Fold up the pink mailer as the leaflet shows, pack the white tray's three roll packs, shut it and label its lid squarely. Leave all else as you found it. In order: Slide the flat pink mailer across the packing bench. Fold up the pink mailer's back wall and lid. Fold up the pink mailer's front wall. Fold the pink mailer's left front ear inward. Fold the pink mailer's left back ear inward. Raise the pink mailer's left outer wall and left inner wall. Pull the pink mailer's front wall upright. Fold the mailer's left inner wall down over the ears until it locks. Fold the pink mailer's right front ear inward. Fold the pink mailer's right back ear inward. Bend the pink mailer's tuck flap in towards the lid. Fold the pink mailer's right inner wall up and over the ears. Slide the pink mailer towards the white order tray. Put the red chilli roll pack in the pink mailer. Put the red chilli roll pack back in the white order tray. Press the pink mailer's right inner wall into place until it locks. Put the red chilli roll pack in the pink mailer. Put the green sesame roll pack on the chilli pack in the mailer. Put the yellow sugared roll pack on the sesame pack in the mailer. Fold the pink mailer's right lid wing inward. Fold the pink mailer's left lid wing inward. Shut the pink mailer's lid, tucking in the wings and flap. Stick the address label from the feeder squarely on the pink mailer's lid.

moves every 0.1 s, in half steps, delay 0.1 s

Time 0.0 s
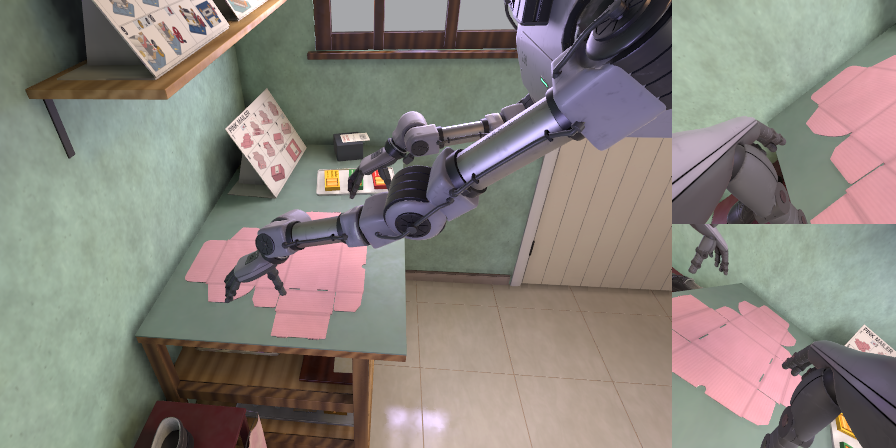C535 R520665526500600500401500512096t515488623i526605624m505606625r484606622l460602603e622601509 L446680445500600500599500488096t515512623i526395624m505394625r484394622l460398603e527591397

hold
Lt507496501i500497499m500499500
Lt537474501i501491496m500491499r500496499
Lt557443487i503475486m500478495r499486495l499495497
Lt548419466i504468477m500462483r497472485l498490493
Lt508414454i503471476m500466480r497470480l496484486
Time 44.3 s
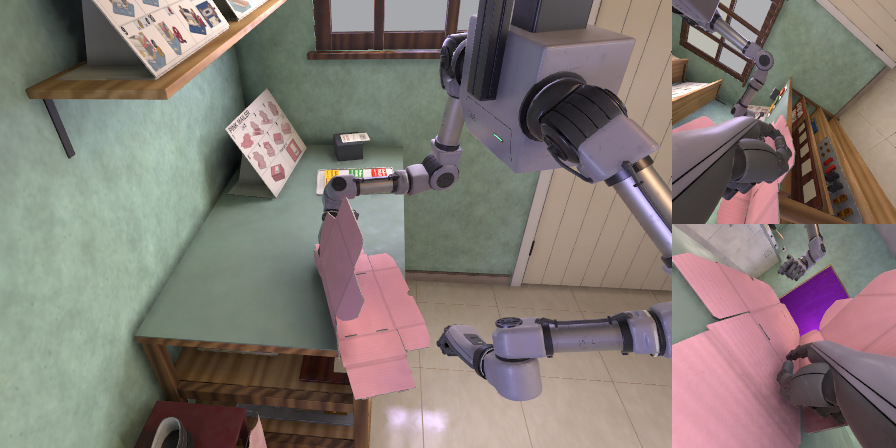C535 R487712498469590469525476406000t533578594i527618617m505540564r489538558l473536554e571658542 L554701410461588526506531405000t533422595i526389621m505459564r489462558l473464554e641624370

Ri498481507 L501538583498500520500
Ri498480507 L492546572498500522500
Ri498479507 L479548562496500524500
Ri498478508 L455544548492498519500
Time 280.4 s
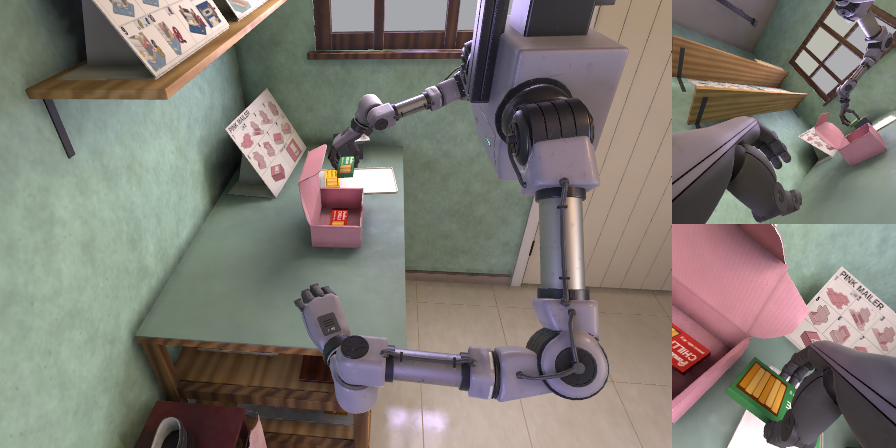C535 R501681599508600499401508508051t515513624i523579625m505579625r486579622l466573610e602612601 L485668416472562574522579443036t515479624i523428625m505427625r487427622l466427609e578635356

R482496391501502506500
R482500391501502506500
R483504387499502506500
R483506387499500504500
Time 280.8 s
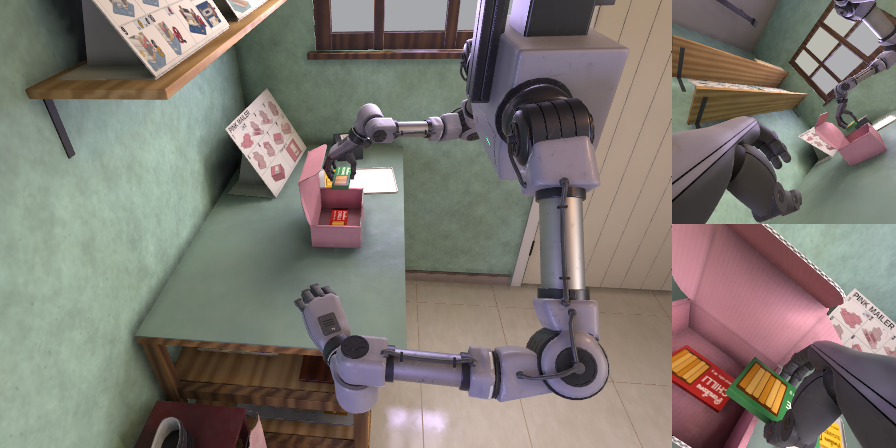C535 R497680577504600500401504510051t515513624i523579625m505579625r486579622l466573610e601637580 L485668416472562574522579443036t515479624i523428625m505427625r487427622l466427609e578635356

R486512395501500504500
R488526403501500504500
R491548414501500504500
R495578442
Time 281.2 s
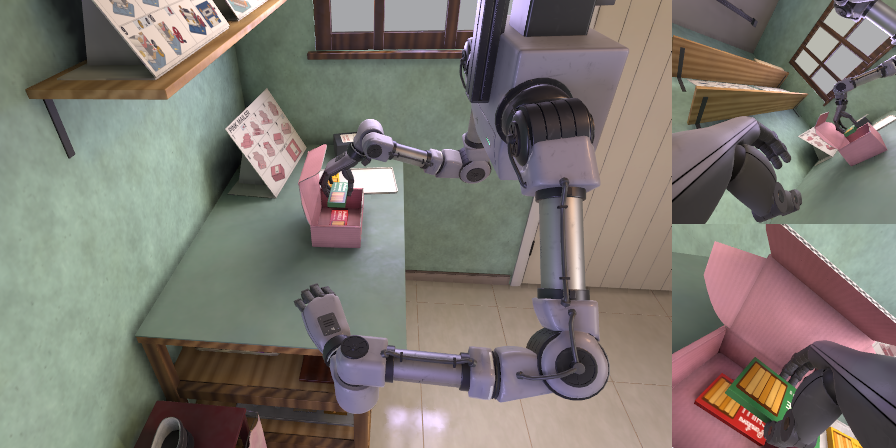C535 R494684555501600500401501510051t515513624i523579625m505579625r486579622l466573610e596655547 L485667416472562574522579443036t515479624i523428625m505427625r487427622l466427609e578635356

R498594474
R502572498
R500540502
R500516502
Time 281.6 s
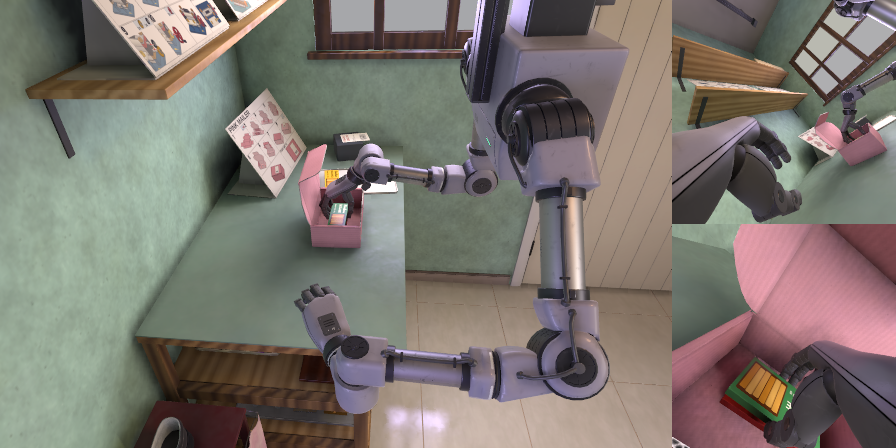C535 R494699550500600500401500510051t515513624i523579625m505579625r486579622l466573610e597658532 L485668416472562574522579443036t515479624i523428625m505427625r487427622l466427609e578635355

R500512500
hold
hold
hold
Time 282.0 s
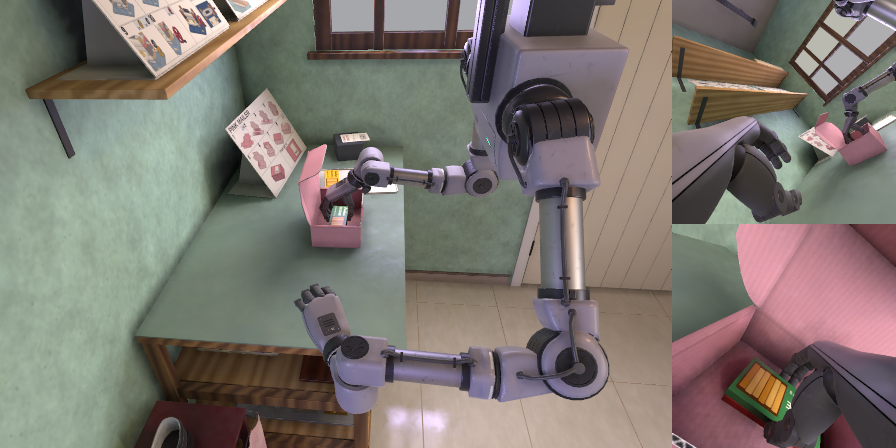C535 R494701550500600500401500510052t514512624i523580625m505579626r486579622l466573610e597658532 L485667416472562574522579443036t515479624i523428625m505427625r487427622l466427609e578635356

Rt500508500i500496500m500497500r500499500
Rt500501500i500499500m500499500r500499500
Rt500499500i500501500m500501500r500501500l500501500
hold
Rt500500499i500501500m500501500r500502500l500502500
Rt500499500i500501500m500502500r500502500l500502500
Rt500496500i500505500m500505500r500505500l499505500
Rt500495500i501506500m500506500r499506500l498508500
Rt501497500i500504500l498508500
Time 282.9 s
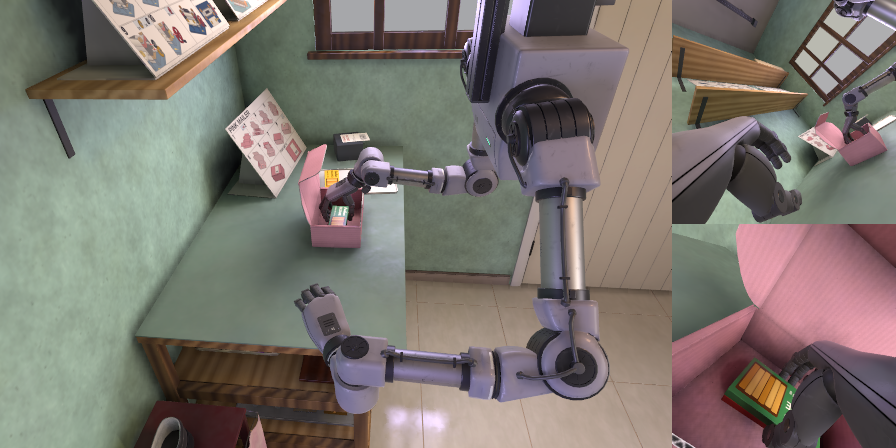C535 R494701550500600500401500510060t514509624i524584625m505584626r486584622l465578610e597658532 L485667416472562574522579443036t515479624i523428625m505427625r487427622l466427609e578635356

hold
Rl499503500
Rl500502500
R500478502t500498500i500503500m500503499r500503500
R501436506t500495500i500505500m500505499r500505500l499503499
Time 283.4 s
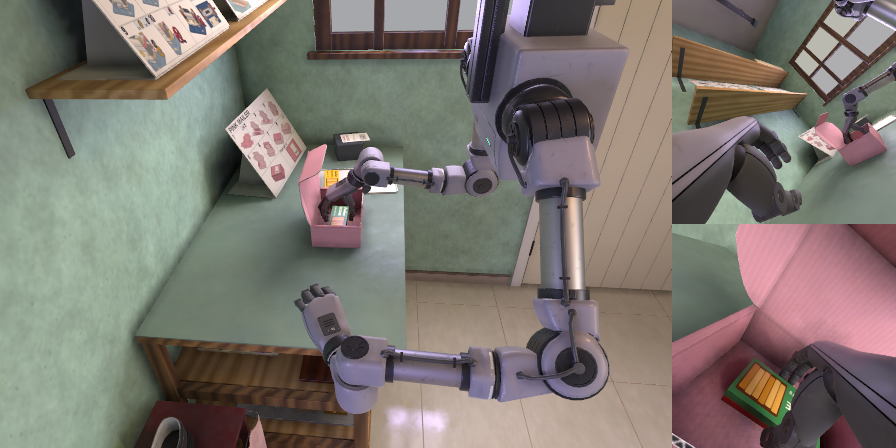C535 R494701550500600500401500510065t515506624i524586625m505587626r486587622l464586610e597658532 L485667416472562574522579443036t515479624i523428625m505427625r487427622l466427609e578635356

R502412524t500496500m500504500l499504499
R504418552
R510438579i500501500l500502499
R514464597500498498500
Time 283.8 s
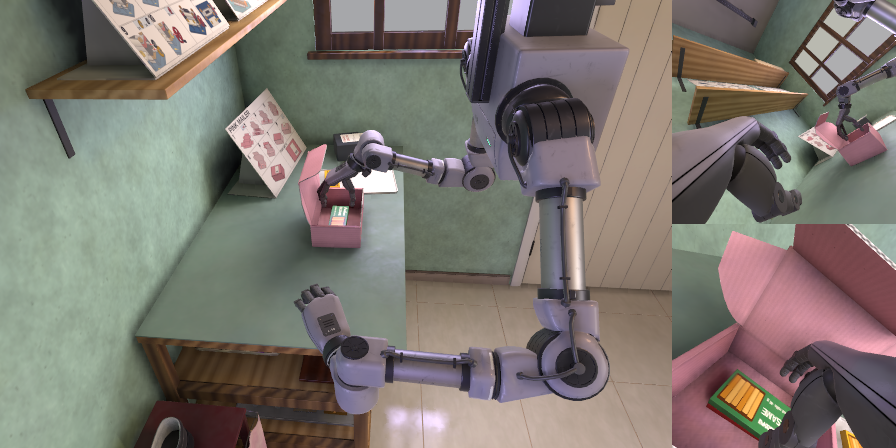C535 R494687555499600500401499510074t515502624i525591625m505592625r485591622l463591609e597657541 L485667416472562574522579442036t515479624i523428625m505427625r487427622l466427609e578635356

R517484603500496498500
R516492605500496500500
R514498607498494500500
R512504605498494500500
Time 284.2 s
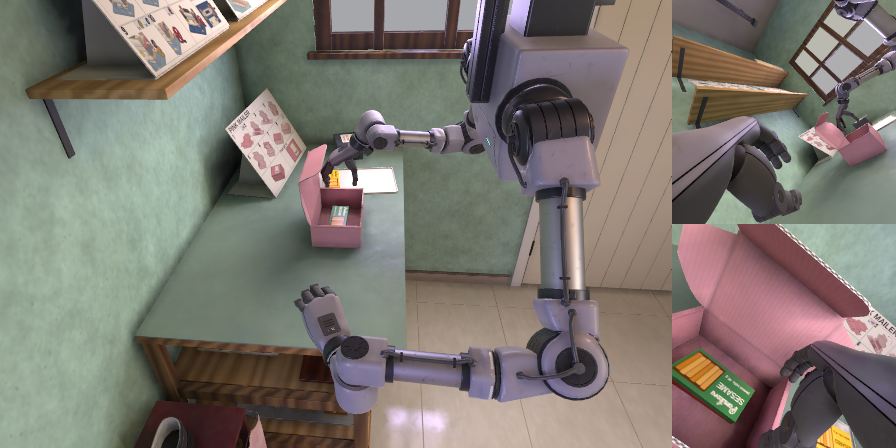C535 R497682575500600501400500508075t515502624i525591625m505592625r485592622l463588609e603641575 L485667416472562574522579443036t515479624i523428625m505427625r487427622l466427609e578635355

R503510605500494502500
R494516606500494502500
R481522602500494500500
R468528600500494500500
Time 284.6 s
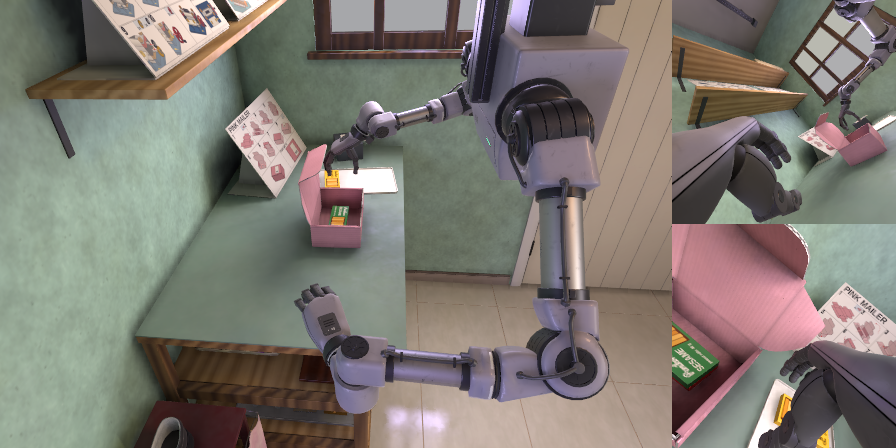C535 R498684597500600500400500503075t515502624i525591625m505592625r485592622l463588609e603621595 L485668416472562574522579443036t515479624i523428625m505427625r487427622l466427609e578635356

R460534595502494502500
R455536590502494502500
R464530568
R480514531500498500500
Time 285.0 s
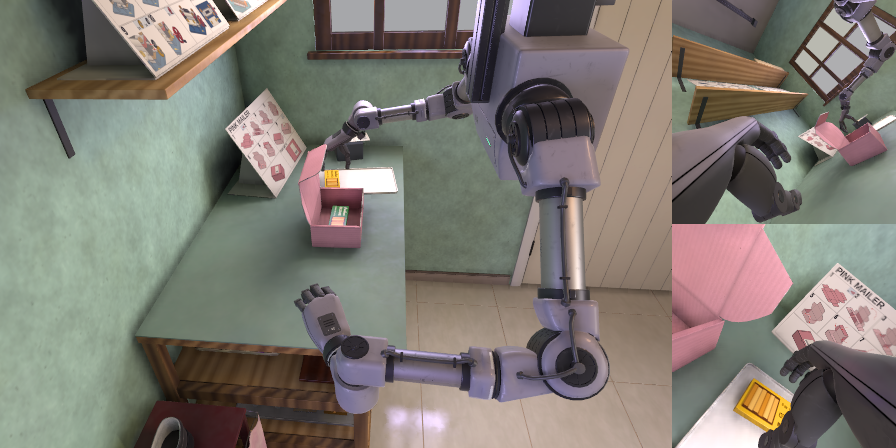C535 R491690617500600500400500499075t515502624i525591625m505592625r485592622l463588609e590626593 L485668416472562574522579443036t515479624i523428625m505427625r487427622l466427609e578635356

hold
hold
hold
hold
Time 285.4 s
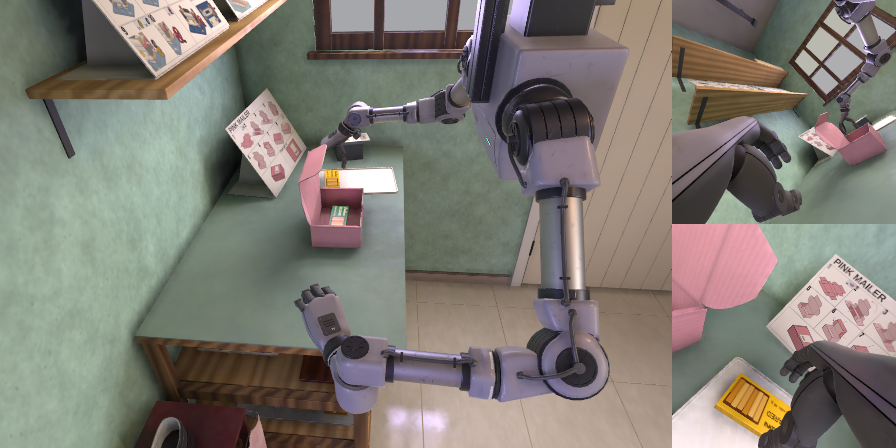C535 R488692621500600499400500498075t515502624i525591625m505592625r485592622l463588609e585628592 L485668416472562574522579443036t515479624i523428625m505427625r487427622l466427609e578635356

R500522498t500503500i500498500m500498500r500499500l500501500
R501544496m500499500r500497500
R501556494500498500500t500508501i500496501m500498500
R499554496t500502500i500498500m500498500r500499500
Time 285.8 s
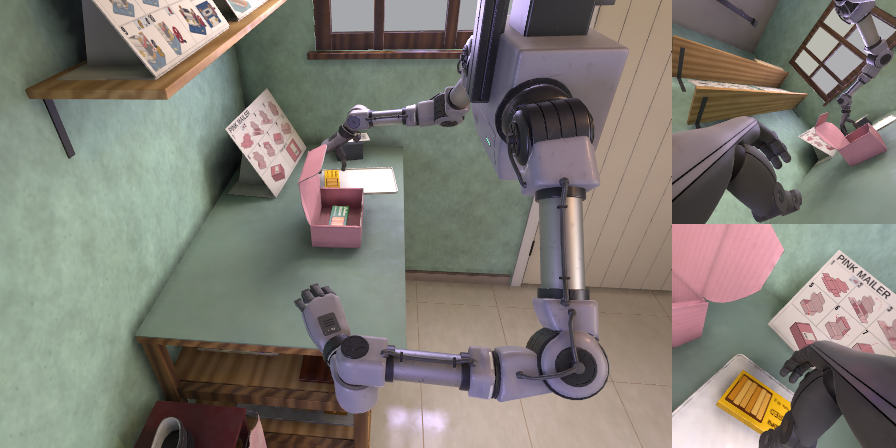C535 R488696621500600499400500498071t515504624i524590625m505590625r485590622l463588609e584630589 L485668416472562574522579443036t515479624i523428625m505427625r487427622l466427609e578635356

R500540498t500505500i500498500m500499500r500499500
R500524498t500498500i500500499m500499500
R500510500m500499500
R500504500i500501500
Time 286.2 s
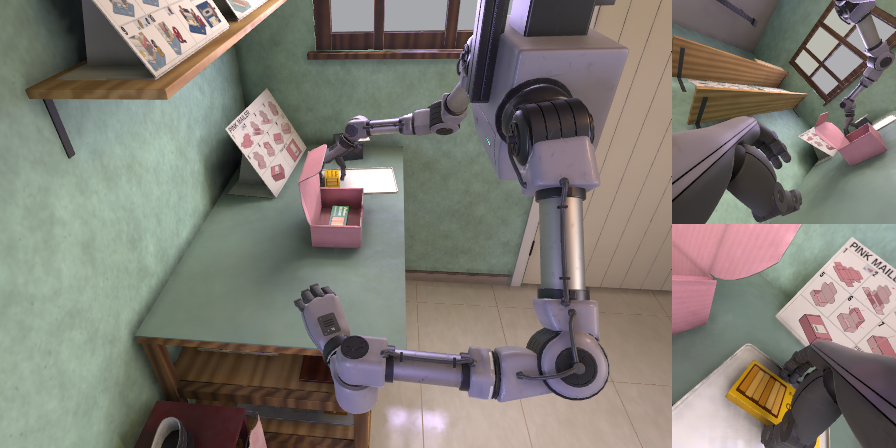C535 R488705620500600500400500497065t515508624i524587625m505589625r486589622l463588609e581634585 L485667416472562574522579443036t515479624i523428625m505427625r487427622l466427609e578635356

hold
R500500500t500501500i500496501m500498500r500499500l500499500
Rt500504500i499493500m500495500r500496500l501495500
Rt500508500i499490500m500492500r501492500l502492500
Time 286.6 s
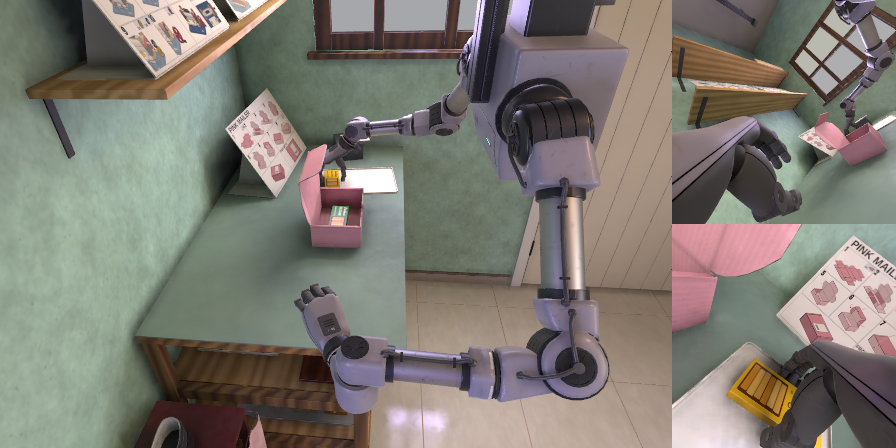C535 R488705620500600500400500497067t515506625i524587626m505588625r486588622l463588609e581634585 L485668416472562574522579443036t515479624i523428625m505427625r487427622l466427609e578635356

Rt500510500i499490500m500490500r501490500l502491500
Rt500510500m500489500r501489500l502491500
Rt500501500i500499500m500501500r501494500l501496500
Rt500508499i500497499m500502499r500499499
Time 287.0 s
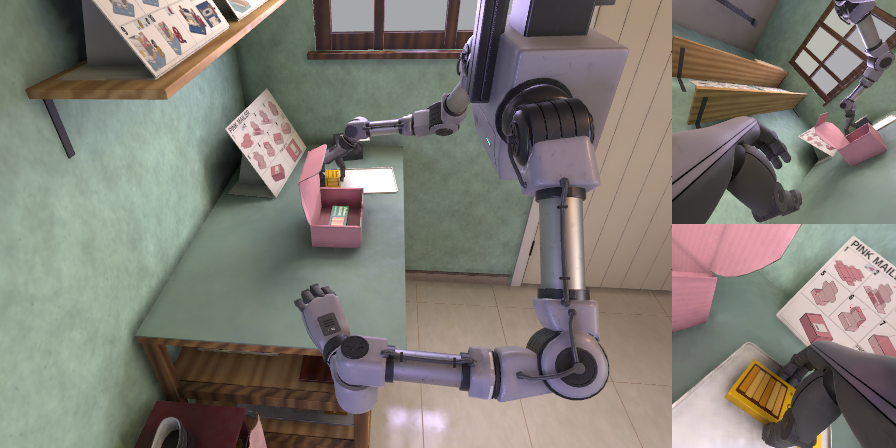C535 R488705620500600500400500497052t515511625i523578626m505578626r487578622l466575610e580634585 L485667416472562574522579443036t515479624i523428625m505427625r487427622l466427609e578635356

Rt501514498i500495499m500500499r500498499
Rt501516498i500494499m500497499r500499499
Rt500516498i499490499m500495499l500499500
Rt500515498l501497500
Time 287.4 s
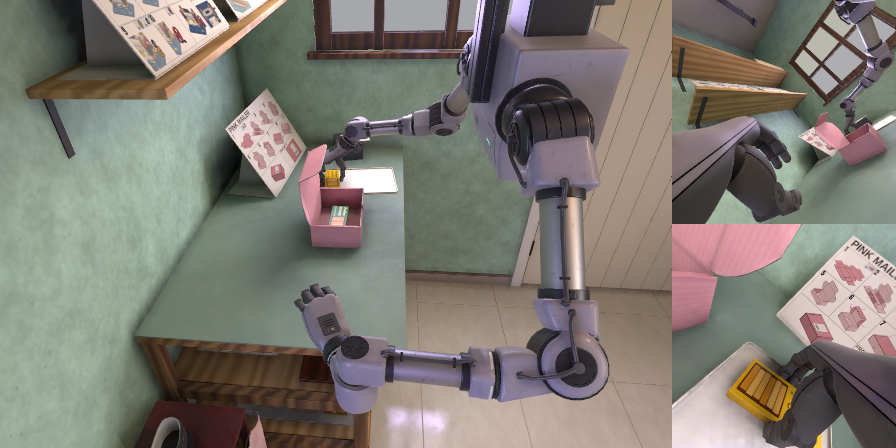C535 R488705620500600500400500497051t515513624i523579625m505580625r486579622l466575610e580634585 L485667416472562574522579443036t515479624i523428625m505427625r487427622l466427609e578635356

Rr500498500
hold
R502492500
R507454495
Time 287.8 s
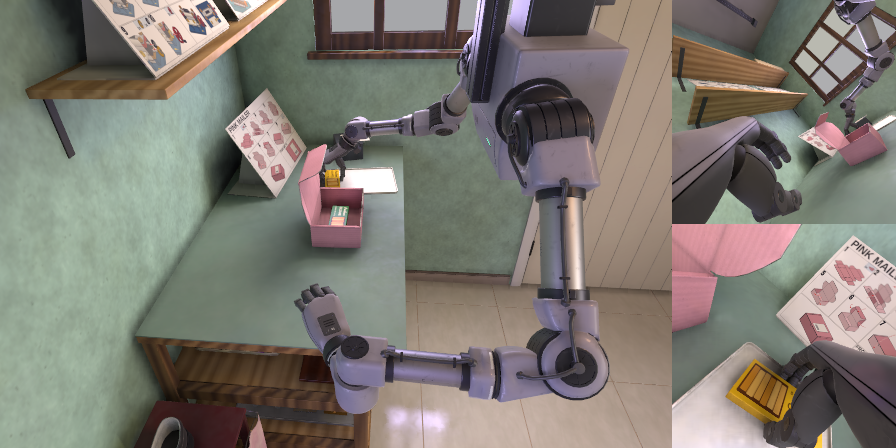C535 R488705620500600500400500497051t515513624i523578625m505579625r486579622l467573610e580634585 L485667416472562574522579443036t515479624i523428625m505427625r487427622l466427609e578635356

R516416485502502500500
R535404466502506500500
R550418444500508500500
R550436416498508500500
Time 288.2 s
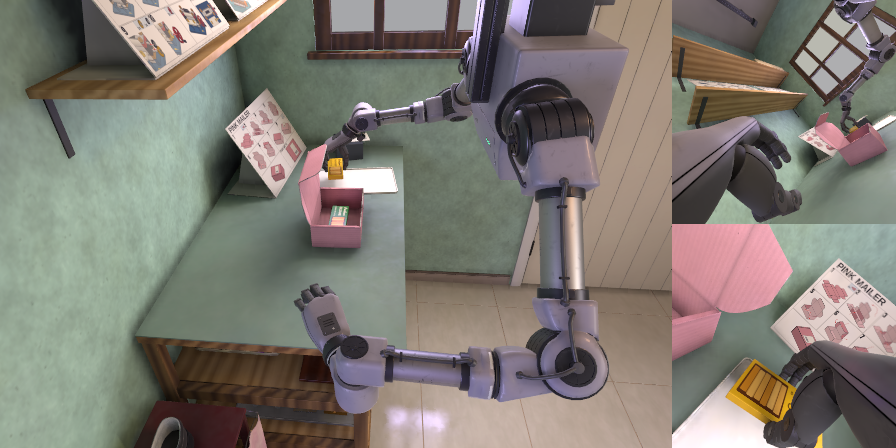C535 R493690616500600501400500500051t515513624i523578625m505579625r486579622l467572610e592626593 L485667416472562574522579443036t515479624i523428625m505427625r487427622l466427609e577635356

R536454400496508499500
R515470386496506499500
R503482382498506500500t502515499
R490492380498506500500
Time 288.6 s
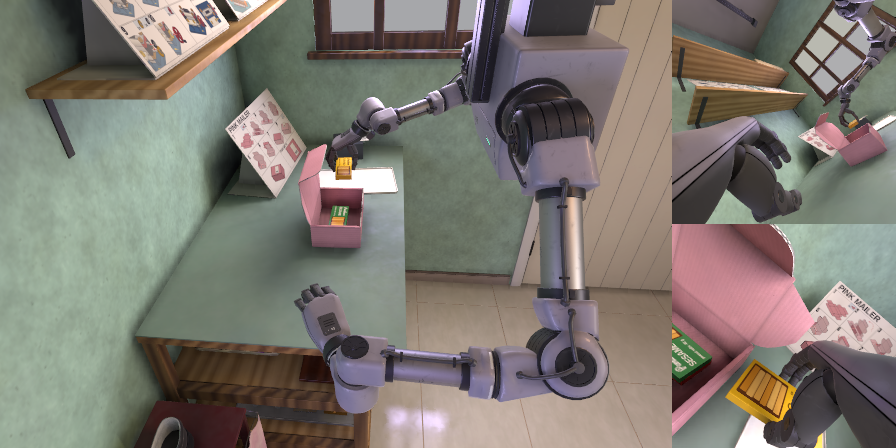C535 R499681595500600501400500505051t515513624i523578625m505579625r486579622l467572610e604615599 L485668416472562574522579443036t515479624i523428625m505427625r487427622l466427609e577635356

R485498385498506500500
R481500384500504500500
R482504381500504500500
R483514385
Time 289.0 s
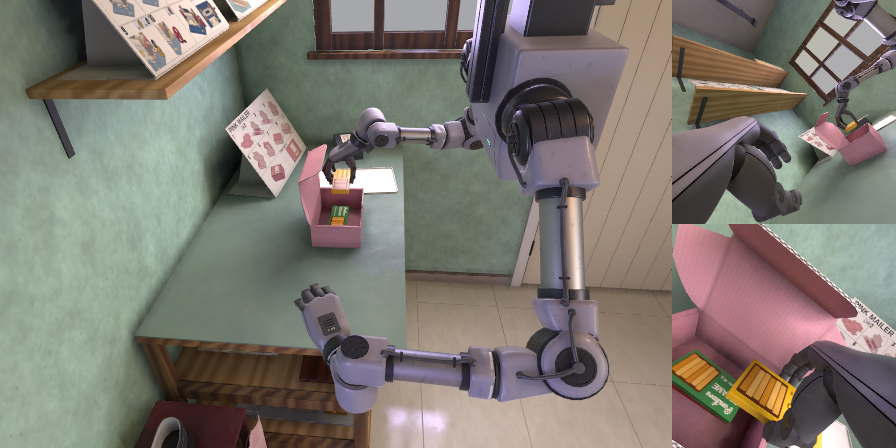C535 R496680571499600500400499509051t515513625i523578625m505579625r486579622l467572610e603642574 L485668416472562574522579443036t515479624i523428625m505427625r487427622l466427609e578635356

R486526393
R490556419
R494582448
R499572480
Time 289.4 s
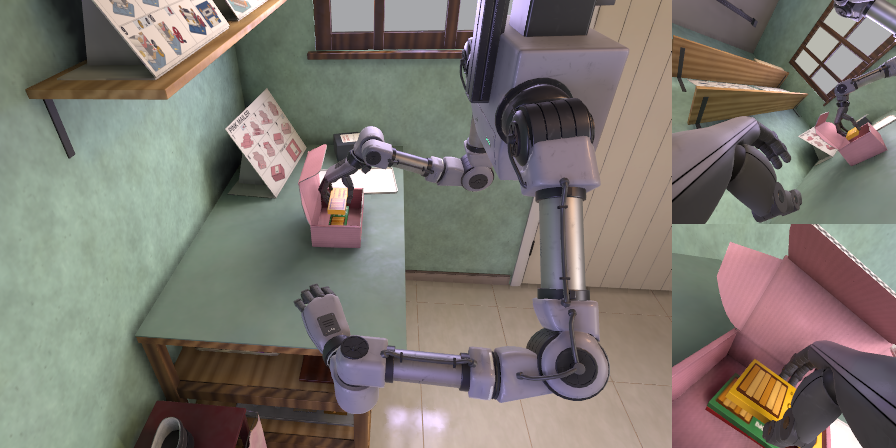C535 R494686553499600500400499510051t515513625i523578625m505579625r486579622l467572610e596657538 L485667416472562573522579442036t515479624i523428625m505427625r487427622l466427609e578635356

R501542494
R500518500
R500510500500502500500
hold
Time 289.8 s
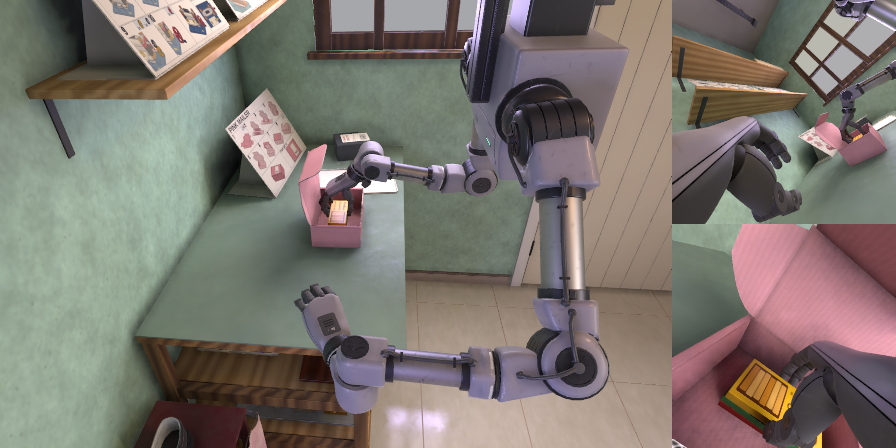C535 R494697550500600500400500510051t515513625i523578625m505579625r486579622l467572610e597658532 L485667416472562574522579443036t515479624i523428625m505427625r487427622l466427609e578635356

hold
R500500502
hold
Rt501512499i500493499m500497500r500499500 Lt500498500i500501500m500502500r500502500l500502500
Rt500504500i500498500m500499500 Lt500495500i500504500m500505500r500505500l501505500
